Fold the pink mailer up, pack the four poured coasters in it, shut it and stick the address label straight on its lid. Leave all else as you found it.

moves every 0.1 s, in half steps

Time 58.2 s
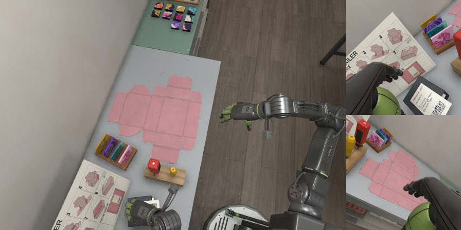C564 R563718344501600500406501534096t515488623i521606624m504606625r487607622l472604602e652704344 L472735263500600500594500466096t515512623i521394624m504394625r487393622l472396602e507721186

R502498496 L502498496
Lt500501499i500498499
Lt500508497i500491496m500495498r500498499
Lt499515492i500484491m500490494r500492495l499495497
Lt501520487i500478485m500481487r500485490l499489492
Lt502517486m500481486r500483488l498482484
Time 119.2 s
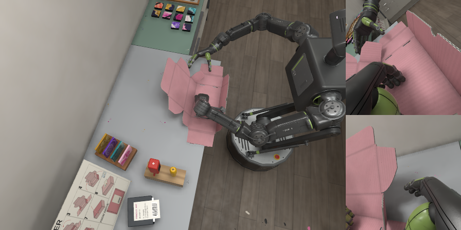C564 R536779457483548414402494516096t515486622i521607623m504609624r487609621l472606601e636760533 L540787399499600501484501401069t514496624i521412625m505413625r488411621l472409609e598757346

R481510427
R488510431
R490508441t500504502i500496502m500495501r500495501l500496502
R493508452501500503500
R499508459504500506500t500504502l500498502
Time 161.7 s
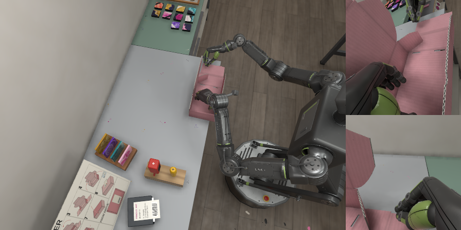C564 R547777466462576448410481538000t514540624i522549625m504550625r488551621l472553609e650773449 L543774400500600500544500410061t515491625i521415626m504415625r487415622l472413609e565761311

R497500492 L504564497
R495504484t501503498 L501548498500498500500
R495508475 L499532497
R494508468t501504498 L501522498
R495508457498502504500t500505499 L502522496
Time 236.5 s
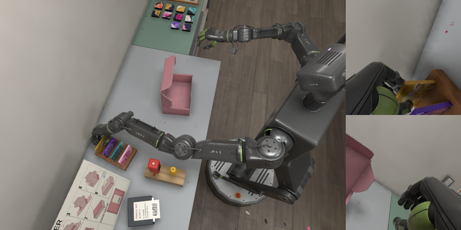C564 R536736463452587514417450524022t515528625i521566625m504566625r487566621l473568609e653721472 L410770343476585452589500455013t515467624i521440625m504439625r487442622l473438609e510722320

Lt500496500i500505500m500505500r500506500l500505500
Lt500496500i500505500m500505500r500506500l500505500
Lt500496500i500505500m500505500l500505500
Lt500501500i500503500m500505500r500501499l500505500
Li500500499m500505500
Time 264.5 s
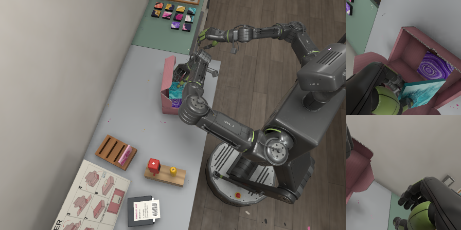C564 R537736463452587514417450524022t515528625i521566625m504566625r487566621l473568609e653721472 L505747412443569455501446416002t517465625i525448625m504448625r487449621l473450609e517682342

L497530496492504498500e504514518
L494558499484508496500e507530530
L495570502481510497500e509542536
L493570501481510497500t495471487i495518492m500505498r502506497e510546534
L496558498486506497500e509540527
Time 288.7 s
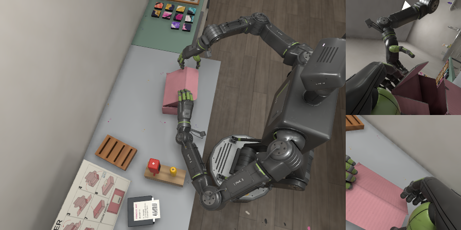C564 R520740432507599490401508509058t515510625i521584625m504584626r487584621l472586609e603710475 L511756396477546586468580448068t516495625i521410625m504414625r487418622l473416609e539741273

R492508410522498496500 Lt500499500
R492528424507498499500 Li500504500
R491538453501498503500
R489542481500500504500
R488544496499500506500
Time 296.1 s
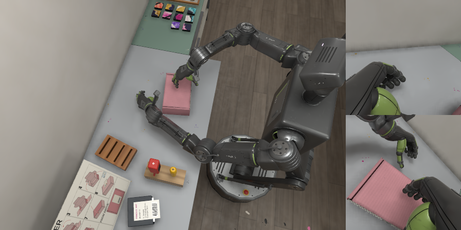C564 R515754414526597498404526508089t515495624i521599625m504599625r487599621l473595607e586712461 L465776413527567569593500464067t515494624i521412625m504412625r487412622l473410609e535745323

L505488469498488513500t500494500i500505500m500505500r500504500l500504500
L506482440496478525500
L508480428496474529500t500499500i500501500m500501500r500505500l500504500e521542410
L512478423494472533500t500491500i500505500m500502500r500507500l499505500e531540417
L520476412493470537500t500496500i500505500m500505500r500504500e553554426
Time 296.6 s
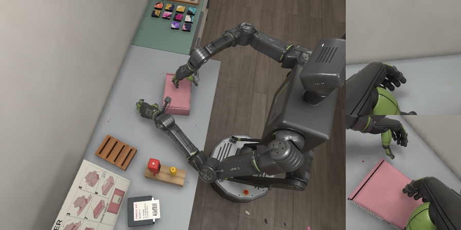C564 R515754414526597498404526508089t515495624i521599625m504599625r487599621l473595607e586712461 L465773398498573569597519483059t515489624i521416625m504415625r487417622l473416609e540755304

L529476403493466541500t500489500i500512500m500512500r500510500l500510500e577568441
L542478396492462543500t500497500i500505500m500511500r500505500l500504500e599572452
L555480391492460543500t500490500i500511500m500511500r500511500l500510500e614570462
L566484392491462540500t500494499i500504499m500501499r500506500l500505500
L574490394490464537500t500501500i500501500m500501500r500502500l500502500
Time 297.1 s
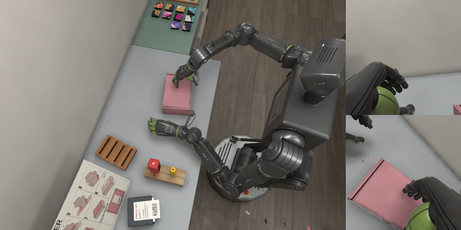C564 R516754414526597498404526508089t515495624i521599625m504599625r487599621l473595607e586712461 L477766366444565551580558514032t515476624i521430625m504429625r487430622l472428609e568774291

L580494400490466533500t500497500i500503500m500503500r500502500l500502500
L585498404489468530500t501491499i500505500m500504500e647526490
L588502406488470528500t500499500i500501500m500501500l500501500e642508485
L588504406488472523500t500495499i500503500m500502500l500501500e628490469
L590504407489476521500t501485496i500509498m500506499e623476462
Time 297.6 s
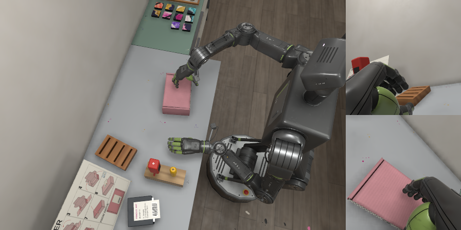C564 R516754414526597498404526508089t515495624i521599625m504599625r487599621l473595607e586712461 L500765339418551526556578526025t515472624i521433625m504432625r487432622l472430609e606778285

L588506406490478520500t500499500i500501500m500501500e619464460
L585510404489478517500t499505501e605452453
L580512400487480516500
L573514396488484514500
L559514389488488510500
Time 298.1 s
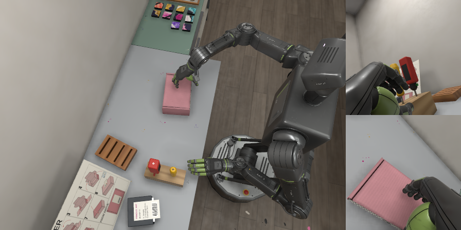C564 R516754414526597498404526508089t515495624i521599625m504599625r487599621l473595607e586712461 L521766312408539507539588526026t515474624i521433625m504433625r487432622l472430609e632764269

L536514381486492506500e535428431
L508514378486494502500e518434438
L475514382486498497500e487446437
L445512389487504495500e460456437
L418510402488506492500e439472444
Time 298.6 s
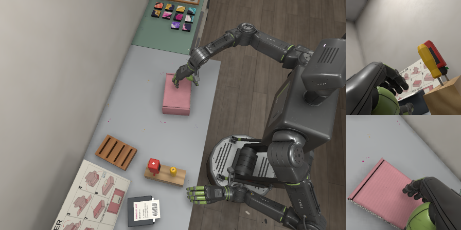C564 R516754414526597498404526508089t515495624i521599625m504599625r487599621l473595607e586712461 L516770282408539504540591514026t515474624i521433625m504433625r487432622l472430609e633747250

L402506414489508490500
L394504421489508490500
L405502431491508491500
L447498459
L487496486499498497500
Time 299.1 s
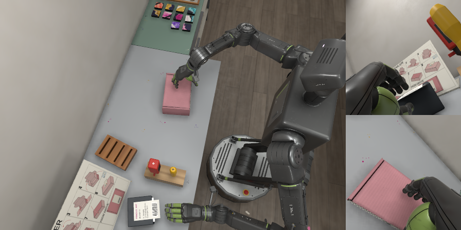C564 R515754414526597498404526508089t515495624i521599625m504599625r487599621l473595607e586712461 L494771267412546509547588505026t515474624i521433625m504433625r487432622l472430609e613741239

hold
hold
L501500498
hold
L486500497
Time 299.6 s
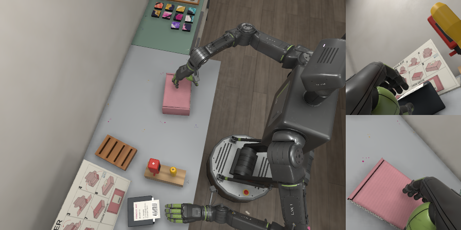C564 R515754414526597498404526508089t515495624i521599625m504599625r487599621l473595607e586712461 L494771267412546508547588505026t515474624i521433625m504433625r487432622l472430609e613741239

L466502496
L457502496
L459500497
L465498498
L468496497
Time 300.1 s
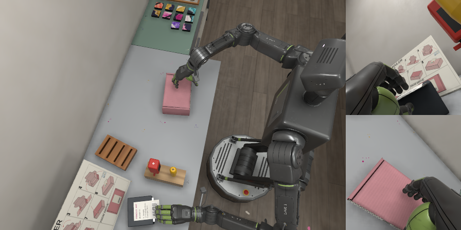C564 R515754414526597498404526508089t515495624i521599625m504599625r487599621l473595607e586712461 L483772266412546508547588505026t515474624i521433625m504433625r487432622l472430609e604744240

L480496499
L494496499
hold
Lt500499500i500501500m500502500r500503500l500503500
L504498502t500496500i500504500m500505500r500506500l500505500
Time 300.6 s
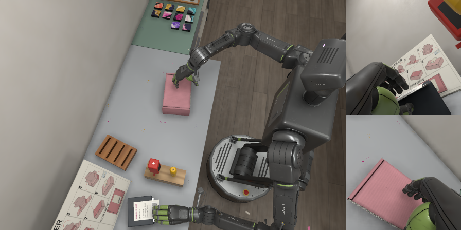C564 R515754414526597498404526508089t515495624i521599625m504599625r487599621l473595607e586712461 L481772265412547508547588505025t515473624i521434625m504434625r487433622l472432609e602745240

Lr500506500l500505500
R502498501 Lt500496500i500504500m500505500r500506499l500506500
Lt500497500i500504500m500505500r500506499l500506500
Lt500497500i500504500m500505500r500506500l500506500
Lt500497500i500504500m500505500l500506500
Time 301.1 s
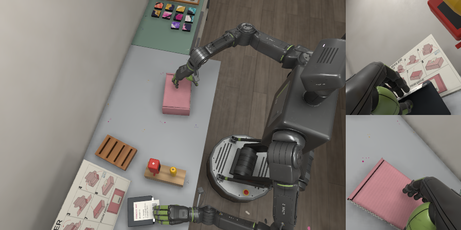C564 R515754414526597498404526508089t515495624i521599625m504599625r487599621l473595607e586712461 L481772265412546508547588505012t515468624i521440625m504441625r487442622l472441610e602745240

Lt500497500i500504500m500501500r500499500l500506500
Lt500496500i500504500m500499499r500499499l500506500
Lt500496500i500505500m500499499
Lt501500500i500501500m500502500l500501500
Lt501495498i500503498m500504499
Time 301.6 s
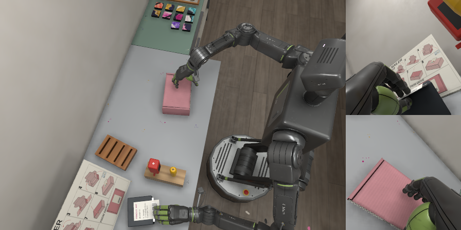C564 R515754414526597498404526508089t515495624i521599625m504599625r487599621l473595607e586712461 L481771265412546508547588505007t515464624i521443626m504441625r487442621l472447610e602745240

hold
Lt500495499i500504499m500504499l500501500
hold
Lt500496499i499504499
hold
Lt500494498i499505498m501505498
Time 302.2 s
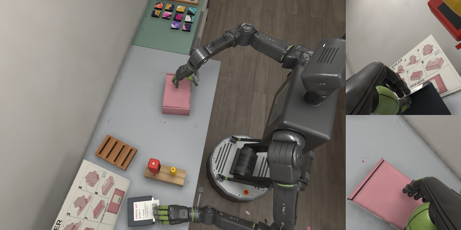C564 R515754414526597498404526508089t515495624i521599625m504599625r487599621l473595607e586712461 L481771265412546508547588505002t516461623i521445625m504442626r487442621l472448610e602745240

Lt500493498
Lt501492497i500506498r500501500
Lt501492497i500507498m500506498
Lt501491497
L506496501t501490496i499508497r500501500
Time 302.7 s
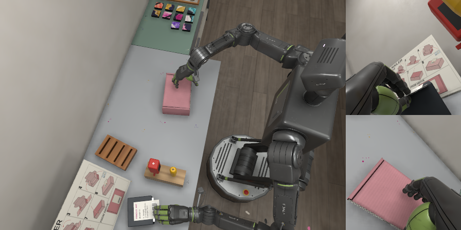C564 R515754414526597498404526508089t515495624i521599625m504599625r487599621l473595607e586712461 L481771265412546508546588505000t516459623i521445625m504443626r487443621l472448610e602745240

L511492501t501489496m500506497
L519488503t501488496i499510496m500507497r500501500l500501500
L525480504t501488495r500501500
L531472505t502487495i500512496r500502500
L529466504t502486494i500511496m501506498
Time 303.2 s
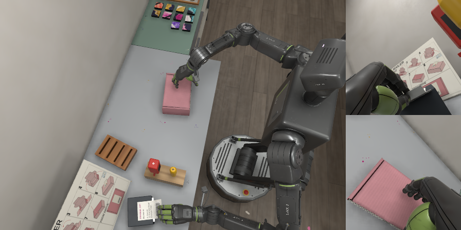C564 R516754414526597498404526508089t515495624i521599625m504599625r487599621l473595607e586712461 L486767266412547508547588505000t516457622i521447625m503446625r487445621l472449610e606743239

L523466503i499512495m501505498
L519464503t502485494r501502499l500501500
L516450504
L516434504e529496504
L516424504e531506509
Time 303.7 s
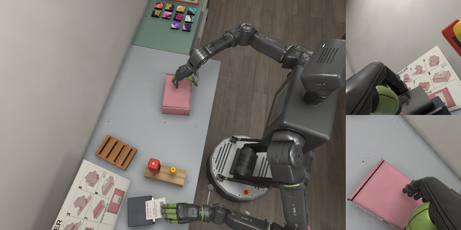C564 R515754414526597498404526508089t515495624i521599625m504599625r487599621l473595607e586712461 L490754266412547508547588505000t516457623i520447625m504446625r488447620l472449610e614740239

L514418503e523496503
L511440501e511490497
L506474501
L502494501
hold
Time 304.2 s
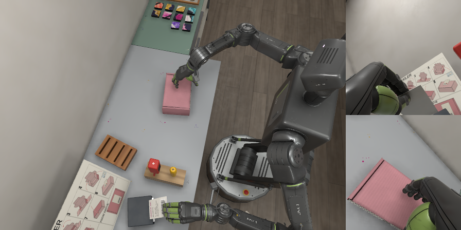C564 R515754414526597498404526508089t515495624i521599625m504599625r487599621l473595607e586712461 L492744267412547508547588505000t516457623i520447625m504446625r488447620l472450610e617739238

R503498504t500503500i500497500m500497500r500497500l499499500 L501496503
R493496532495482504500t500506500i500494500m500495500r500495500 L487468520509494509500e477512502
R479492572490454511500t500506500i500493500m500493500r500495500l500498501 L467430548520486517500e434516498
R469494592486438515500t500506500i500495500r500495500l500498501 L455410567524482519500e400512494
R464498587485436517500t500508500i500493500m500493500r500493500l500497501 L456410574524480519500e383512501
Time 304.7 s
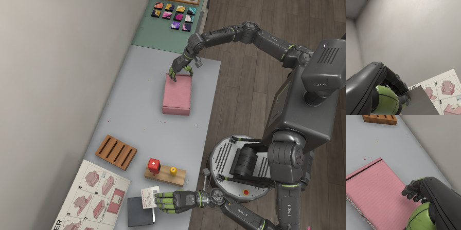C564 R510753428519598498406518472074t515502624i521591625m504592625r487592621l473591609e591714466 L484729277407535504535591522000t516457623i520447625m504446625r488447620l472450610e604741238

R465502568489442517500t500506500l500495501 L466420570522482518500e384514512
R469504547492450516500t500505500i500495500m500495500r500495500 L478434565519486516500e391502516
R474506534495454515500t500508500i500495500m500492500r500492500l500496500 L485444560517488515500e398502524
R476506535498454517500t500505500i500495500m500490500r500495500l500497500 L492446568514488516500
R475508541502454519500t500505500i500495500m500495500r500495500l500497500 L498452580513490514500e419568584
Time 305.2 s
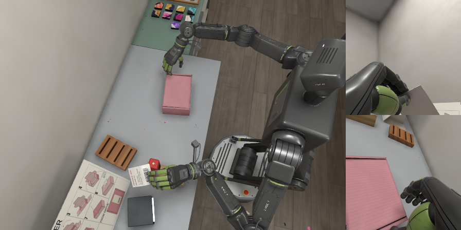C564 R500755440506600498427503432054t515512624i521582625m504580625r487582621l473584610e588716462 L478713295402521496518589541000t516457623i520447625m504446625r488447620l472450610e575745244

R479508541503460517500t500511500i500488500m500489500r500488500l500490500 L502456593512492513500e427584613
R490504524503476511500t500511500i500488500m500495500l500490500 L510460608510494512500e428572627
R499498506503492504500t500509500i500495500m500495500r500495500l500492499 L520466618509496513500e435556631
Rt500503500i500497500m500497500r500497500 L530476621505498512500e452542626
Rt500499500m500499500 L535490621501502507500e468532616
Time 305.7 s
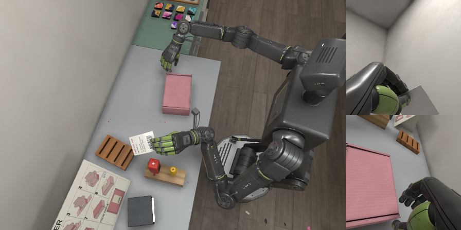C564 R497756445500600500438500422034t515523624i521572625m504572625r487572622l473573609e583715458 L482705324401512492507587549000t516457623i520447625m504446625r488447620l472450610e557763278

Rt501508498i500493499m500497499 L538502618e483524604
Rt500502500i500499500m500499500 L539514617497506501500e493520593
Rt501510498i500496499m500497499 L540520615494508499500e503516582
Rt499497501i500502501m499500501 L541526613490510497500e509516574
L541532609488512496500e513512567
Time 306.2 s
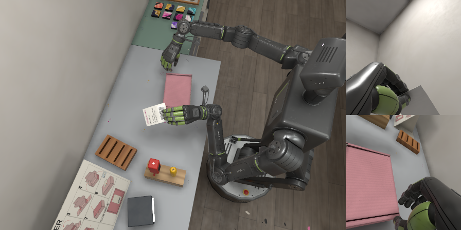C564 R497756445500600500438500422024t516529623i521567625m504570625r487571622l473573609e584715458 L491710353401512496509589545000t516457623i520447625m504446625r488447620l472450610e556769303

L540538606489514495500e515510559
Ri500501500 L538540605488514494500e517508556
Rt500499500 L537544604487516491500e517506554
L535548603485518490500
L533550602483518489500
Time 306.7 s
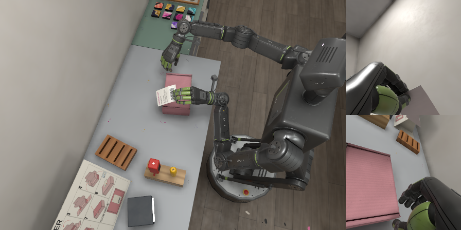C564 R497756445500600500438500422031t515524624i521570626m504571626r487571622l473573609e584715458 L501722383402519508521593531000t516457623i520447625m504446625r488447620l472450610e561771319

L530554600481518488500
L528556600480520487500t502486494i500513495m500504499
L526558599480522486500e496486538
L524558598479522485500e464466535
L521558596479522485500e445452537
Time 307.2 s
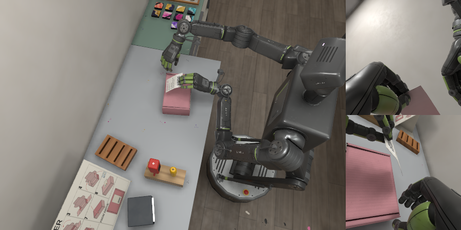C564 R497756445500600500438500422031t515524624i521570626m504571626r487571622l473573609e584715458 L509740415409535521537593505000t516457623i520447625m504446626r488447620l472450610e561768330

L516552582482518486500e451452538
L509528545488510492500e473472522
L503506511
hold
hold
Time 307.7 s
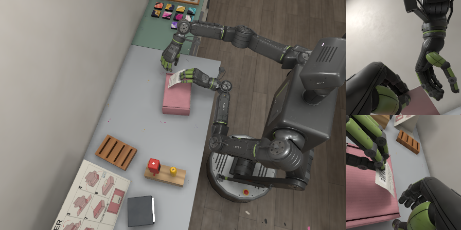C564 R497756445500600500438500422031t515524624i521570626m504571626r487571622l473573609e584715458 L511746424412541524542591496000t516457623i520447625m504446626r488447620l472450610e555761336

hold
hold
L497498496
hold
L500498496
